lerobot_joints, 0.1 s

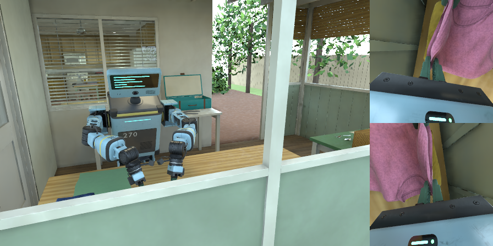R joints 116 11 -101 49 -82 58 124, 720 -66 919, 32 27 -91, 94 1 34, 8. L joints 114 10 -93 47 91 -61 -55, 726 64 922, 33 -25 -91, -94 -1 -34, 7. Torso joints 415. Base. Camera 1738 -215 1547, -91 31 -26, 33 94 -2
{"right_j1.pos": 116.4, "right_j2.pos": 10.7, "right_j3.pos": -100.9, "right_j4.pos": 49.1, "right_j5.pos": -81.7, "right_j6.pos": 57.6, "right_j7.pos": 124.2, "right_grip.pos": 7, "left_j1.pos": 113.6, "left_j2.pos": 9.5, "left_j3.pos": -93.1, "left_j4.pos": 46.7, "left_j5.pos": 90.7, "left_j6.pos": -61.3, "left_j7.pos": -54.6, "left_grip.pos": 7, "t1.pos": 414.7, "forward.pos": 0.0, "left.pos": 0.0, "turn_left.pos": 0.0}

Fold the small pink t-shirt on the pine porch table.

{"right_j1.pos": 117.9, "right_j2.pos": 11.4, "right_j3.pos": -100.4, "right_j4.pos": 51.0, "right_j5.pos": -80.5, "right_j6.pos": 60.7, "right_j7.pos": 125.4, "right_grip.pos": 7, "left_j1.pos": 115.0, "left_j2.pos": 10.6, "left_j3.pos": -92.5, "left_j4.pos": 49.3, "left_j5.pos": 91.4, "left_j6.pos": -64.2, "left_j7.pos": -53.0, "left_grip.pos": 7, "t1.pos": 414.6, "forward.pos": -0.1, "left.pos": 0.1, "turn_left.pos": 0.0}
